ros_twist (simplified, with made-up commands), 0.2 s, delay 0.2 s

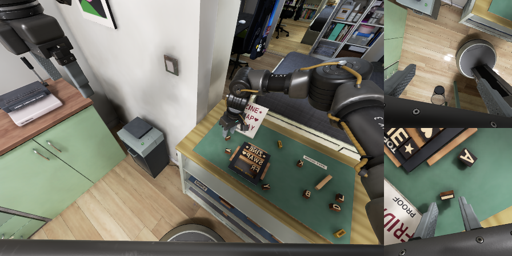R 582 -171 55, 0 0 -100, -53 85 0, 37. L 410 270 449, 0 0 -100, -52 -86 0, 110. Camera 127 1 637, 64 1 -77, 1 -100 0

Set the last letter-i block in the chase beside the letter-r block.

right_twist: {linear: {x: 0.001, y: 0.002, z: -0.035}, angular: {x: 0.00, y: 0.00, z: -0.04}}
right_gripper: {position: 0.037}
left_twist: {linear: {x: 0.000, y: 0.000, z: 0.000}, angular: {x: 0.00, y: 0.00, z: 0.00}}
left_gripper: {position: 0.110}
